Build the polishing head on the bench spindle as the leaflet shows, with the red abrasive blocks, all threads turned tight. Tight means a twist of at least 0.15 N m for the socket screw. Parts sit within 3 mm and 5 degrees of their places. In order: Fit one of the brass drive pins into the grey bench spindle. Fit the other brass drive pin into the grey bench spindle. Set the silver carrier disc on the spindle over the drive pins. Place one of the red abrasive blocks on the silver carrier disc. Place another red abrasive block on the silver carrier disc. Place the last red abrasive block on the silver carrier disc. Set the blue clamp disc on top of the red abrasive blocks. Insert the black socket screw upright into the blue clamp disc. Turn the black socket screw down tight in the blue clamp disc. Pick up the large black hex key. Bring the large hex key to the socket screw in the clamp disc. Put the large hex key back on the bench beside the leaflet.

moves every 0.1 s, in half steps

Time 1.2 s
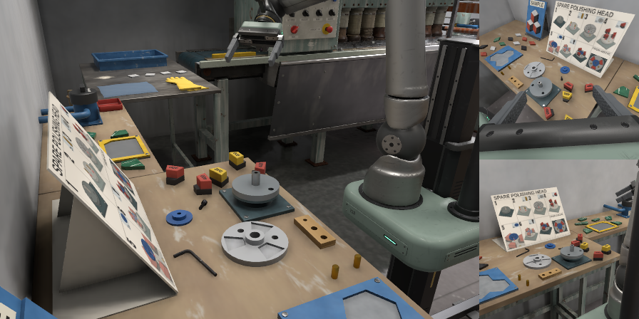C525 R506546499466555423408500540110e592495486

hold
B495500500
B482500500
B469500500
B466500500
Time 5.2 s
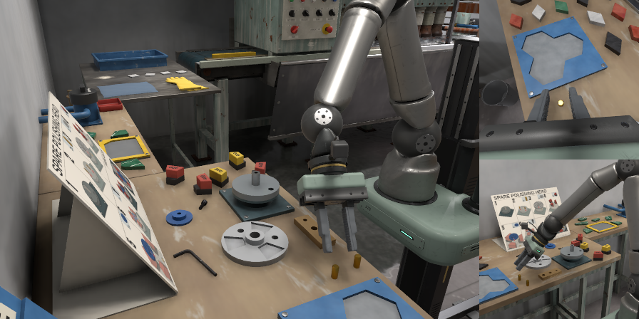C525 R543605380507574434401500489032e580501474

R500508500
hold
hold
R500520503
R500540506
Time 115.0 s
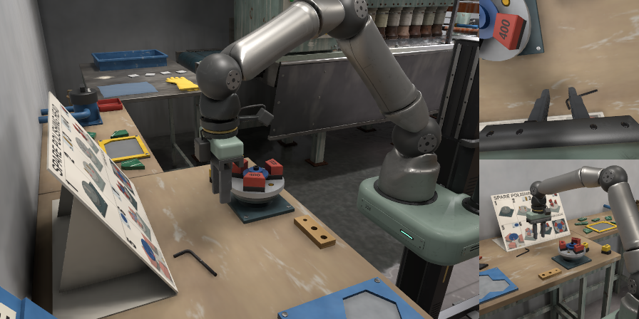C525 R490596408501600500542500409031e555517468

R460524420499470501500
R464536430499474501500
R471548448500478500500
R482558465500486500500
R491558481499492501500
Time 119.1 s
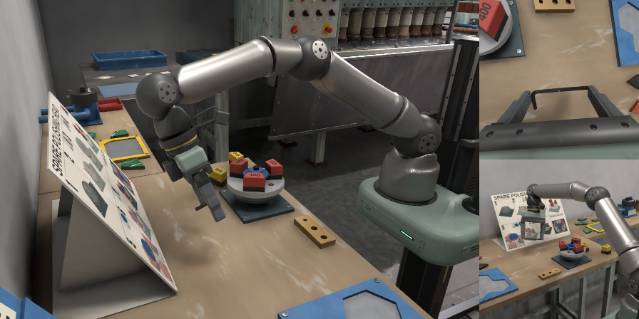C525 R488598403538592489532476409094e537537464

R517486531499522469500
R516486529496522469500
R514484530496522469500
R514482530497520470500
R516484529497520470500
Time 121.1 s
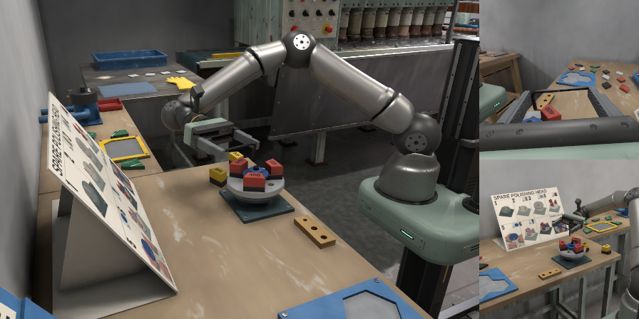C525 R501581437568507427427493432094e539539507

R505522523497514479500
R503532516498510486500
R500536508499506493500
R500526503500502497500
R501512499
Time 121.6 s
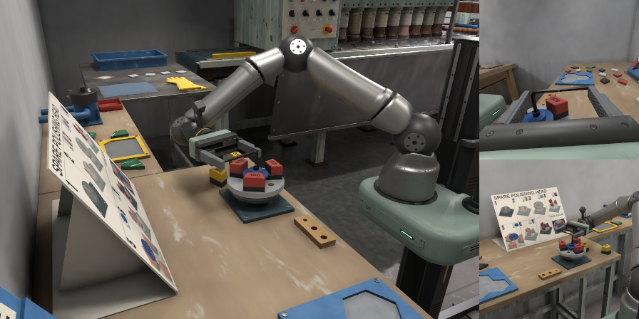C525 R502588440563500422422500437094e538542512

hold
R500500500
hold
R500502500
R500506500500502500500
R500508500
R500510500
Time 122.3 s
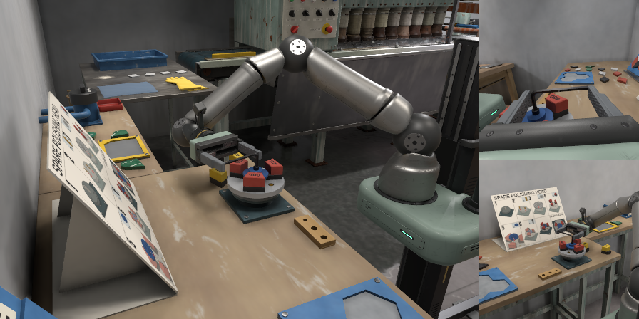C525 R502589440562500422422500438094e538543513

R500510500
hold
hold
R500506500
R500504500
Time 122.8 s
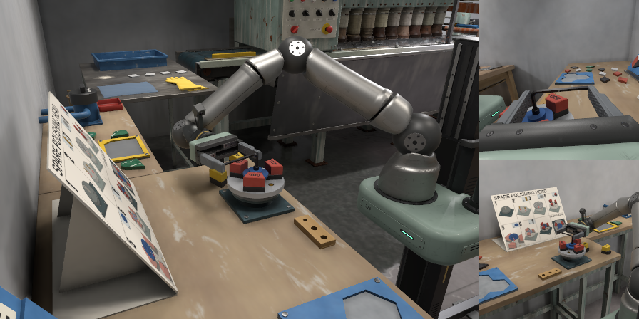C525 R502590440562499422422501438094e538543512

R499502501
R499504501
R499506501
R500508500
hold
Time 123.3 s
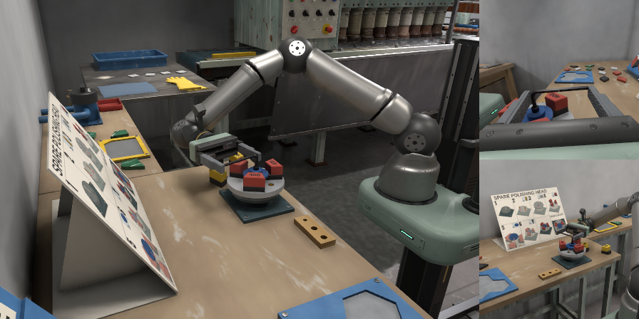C525 R502591440562500422422500438094e538543513

hold
hold
R496500504500516500500
R492500510500532500500
R491500514500540500500
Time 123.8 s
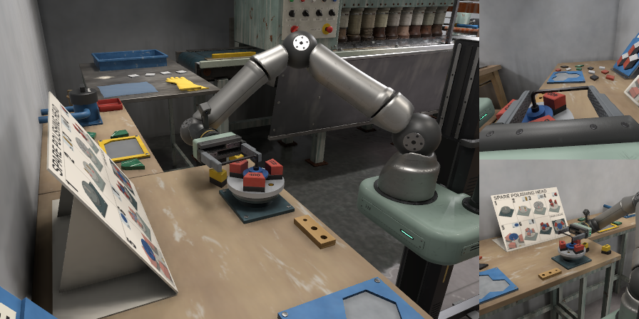C525 R501591441549500413413500451094e541540516

R492502512500540500500
R494500514500540500500
R494502514503538500500
R495502513503530500500
R497502508500522500500
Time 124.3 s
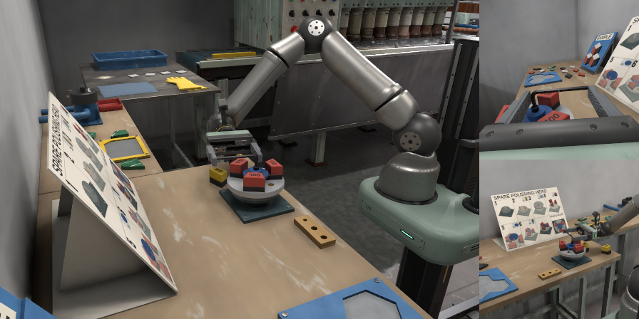C525 R499591444519500402402500481094e552531522

R497502506500514500500e518494514
hold
hold
hold
R500500500500494500500
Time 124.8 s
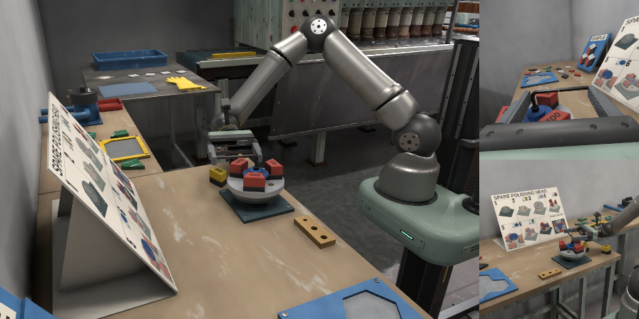C525 R499591445516500401401500484094e554530524

R502498496500490500500
R500492497500492500500
R501484499
R500464500
R500446497500500503500
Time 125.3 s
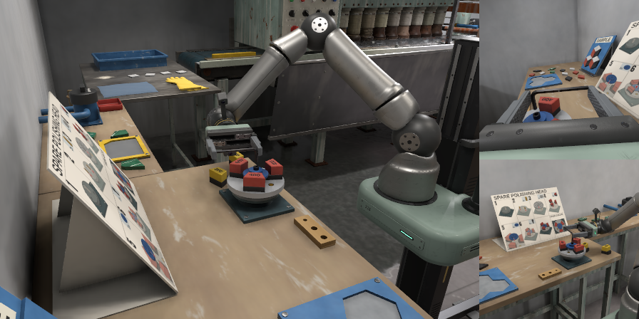C525 R499587444520500402402500480094e554529522

R498432489505498512500
R495430480510496520500
R494452473513494529500
R492482470515494532500
R490504471515494532500
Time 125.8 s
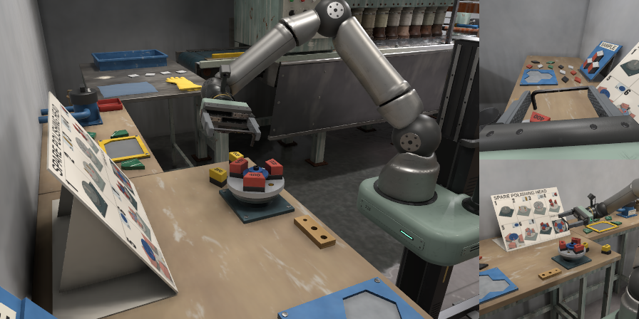C525 R498573438523517404406480474094e560519515

R493516471515494532500
R492520470515494532500
R492522470515492532500
R491522473515490532500
R491522473515490532500
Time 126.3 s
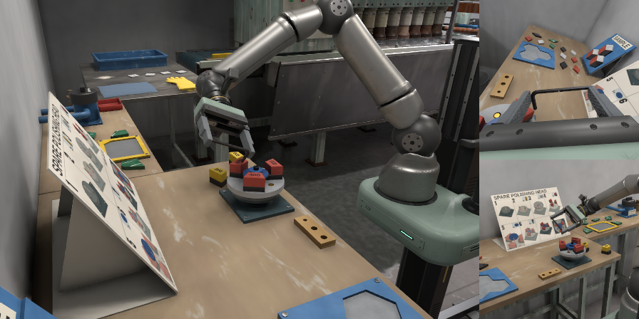C525 R496578431522535409416459464094e560517508

R490522471515488532500
R490522471517488531500
R490520471517486531500
R493520471517484531500
R491522473517484528500
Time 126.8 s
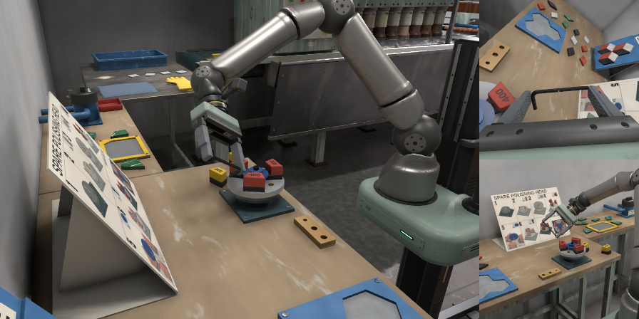C525 R493585422520557420439443444094e558516501

R491520473517484528500
R491520473517482528500
R490520474517480528500
R490520474517480525500
R491520473517480525500
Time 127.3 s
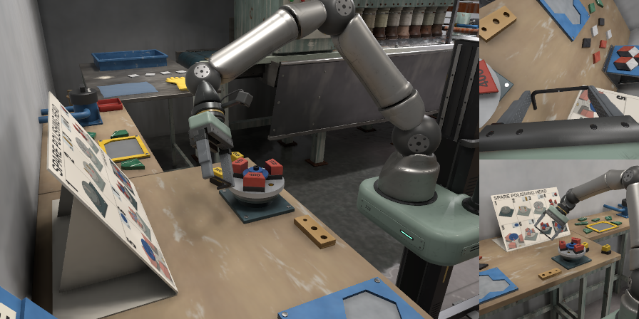C525 R491590416518572432463441428094e556515492

R491520473517478525500
R491520473517476522500
R490518474517476522500
R490520474519476521500
R491518476519476521500
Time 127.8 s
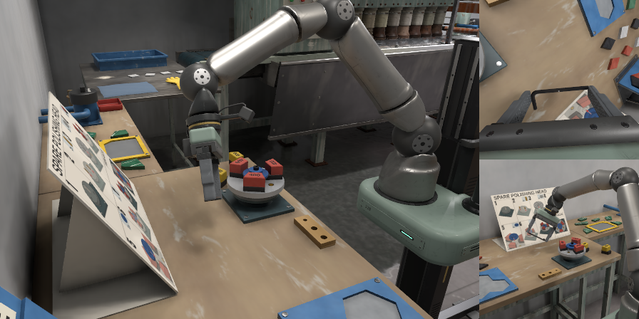C525 R488595408514585449494450414094e553517483

R491518473517474519500
R493518474519474518500
R490520474520474517500
R490518474519472515500
R490518474518472514500
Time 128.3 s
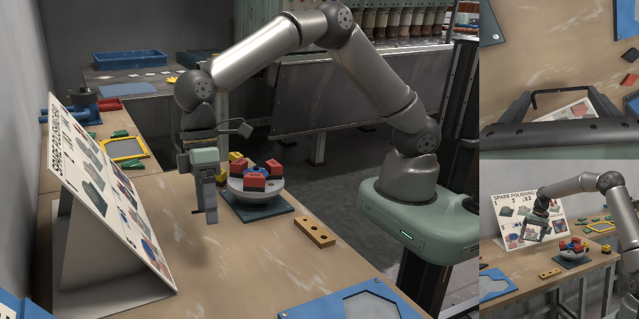C525 R485601400509595470527469409094e550521471

R491518476519472512500
R491518476522472512500
R491520476521472511500
R490524474521472511500
R490534477518474511500
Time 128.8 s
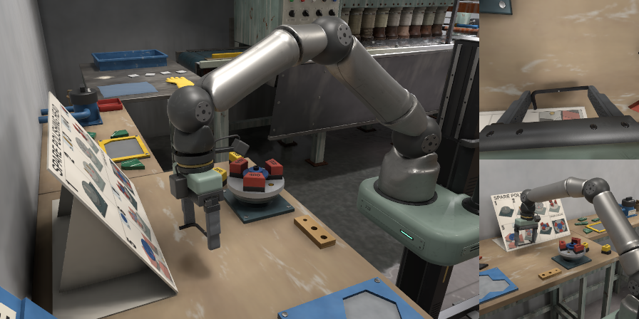C525 R483606394505599489550488414094e547527458

R491540478515476508500e485530465
R494542487511484506500e486526478
R498544491507490505500
R500538497
R499530499
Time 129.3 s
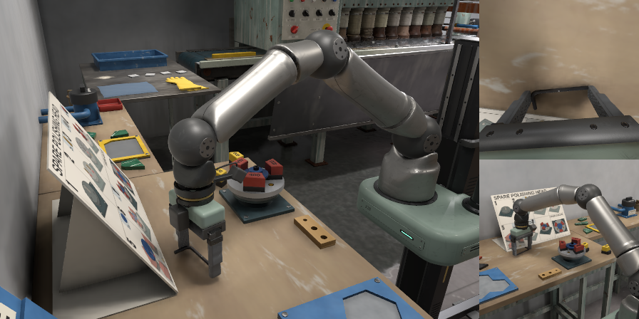C525 R481618391500600499562499422094e543534452

R500516500
R500506500
hold
R500500500
R500500500500500500517
hold
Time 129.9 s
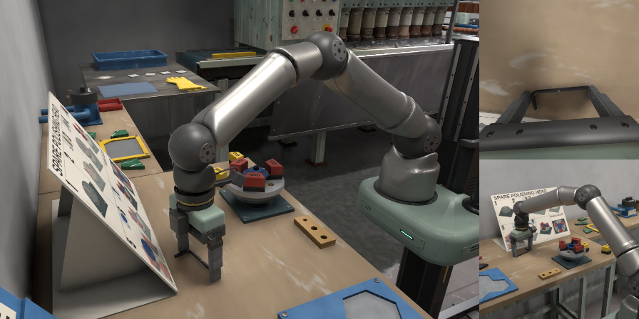C525 R481620391500600499562499422110e543534452

hold
hold
R500496500
R500482500
R503462500
R506442503
